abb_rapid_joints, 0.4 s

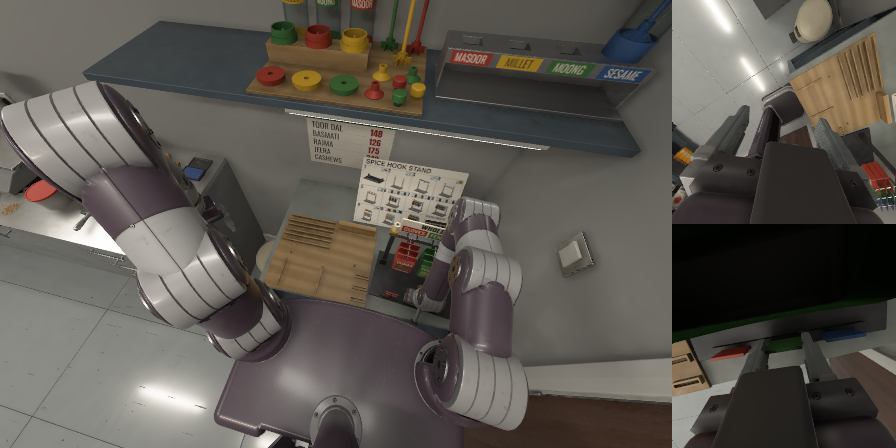R joints 4 82 11 118 0 -46 1, 319 -206 55, 25 -2 -97, -8 -100 0, 49. L joints 50 6 23 118 0 33 -1, 254 423 391, 0 1 -100, 76 -65 0, 94. Torso joints 970. Base. Camera 9 17 981, 52 13 -85, 24 -97 0
T_ROB_R: MoveAbsJ [3.7,82.4,10.8,118.3,0.4,-46.0,0.7], vmax, fine, tool0;
T_ROB_R: g_MoveTo 49.0;
T_ROB_L: MoveAbsJ [50.3,5.9,23.1,117.8,-0.2,32.7,-0.7], vmax, fine, tool0;
T_ROB_L: g_MoveTo 94.0;
Set_torso [969.6];
Set_base [0.0,0.0,0.0];

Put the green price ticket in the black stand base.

T_ROB_R: MoveAbsJ [3.6,84.3,10.7,116.2,0.5,-45.8,0.7], vmax, fine, tool0;
T_ROB_R: g_MoveTo 40.0;
Set_base [0.0,-0.1,0.0];
